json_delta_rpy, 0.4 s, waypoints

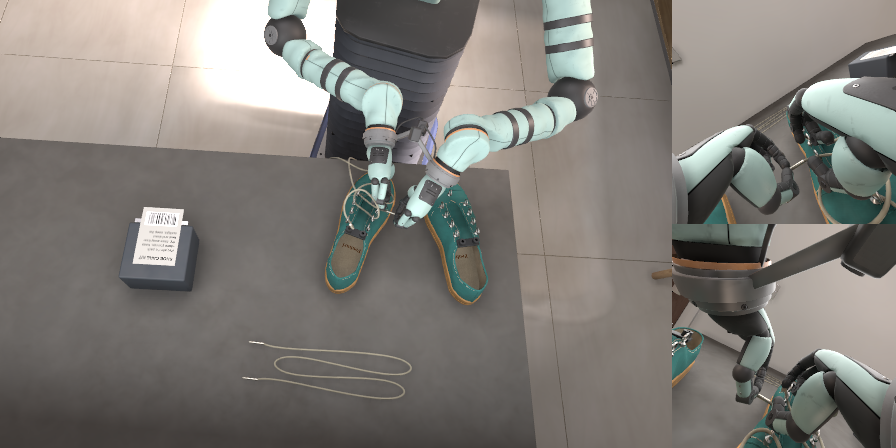R 568 76 91, 56 32 -76, 82 -9 57, 7, tips 14 26 90, 15 54 92, 6 37 62. L 574 104 73, 11 -37 -92, -99 0 -12, 0, tips 15 -32 90, 16 -44 92, 6 -37 57. Base. Camera 1020 50 1014, -39 -5 -92, -28 96 6

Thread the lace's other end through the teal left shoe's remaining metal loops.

{"right": {"position": {"x": 0.3, "y": 6.7, "z": 1.6}, "rotation": {"roll": 5.5, "pitch": -0.9, "yaw": 1.1}, "thumb": {"thumb_x": 0.1, "thumb_y": -0.2, "thumb_z": 0.2}, "index": {"index_x": -0.1, "index_y": 0.3, "index_z": -0.9}, "middle": {"middle_x": 0.0, "middle_y": 0.1, "middle_z": 0.2}}, "left": {"position": {"x": 2.1, "y": 11.0, "z": 8.0}, "rotation": {"roll": 9.0, "pitch": 0.1, "yaw": -2.4}, "thumb": {"thumb_x": 0.2, "thumb_y": -2.0, "thumb_z": -1.0}, "index": {"index_x": 0.4, "index_y": 2.1, "index_z": -1.1}, "middle": {"middle_x": 0.0, "middle_y": -0.1, "middle_z": 0.2}}, "base": {"forward": 0.0, "left": 0.2, "turn_left": 0.0}}
